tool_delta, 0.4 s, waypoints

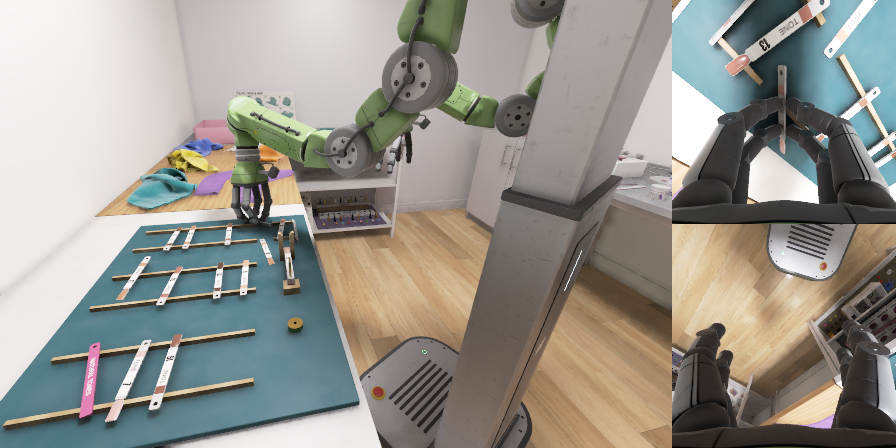R 184 234 913, 0 100 0, -55 0 -84, 126, tips 18 -74 147, 18 74 147, -18 74 147, -18 -74 147. L -210 340 723, 4 98 -18, -50 -14 -85, 2, tips 19 9 147, 18 -9 147, -18 -10 147, -18 9 147. Base. Camera 370, 1 44 90, 100 -2 0

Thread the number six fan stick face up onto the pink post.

L500500500500500500498t500491496i500516492m500515493r500485493 B500500500
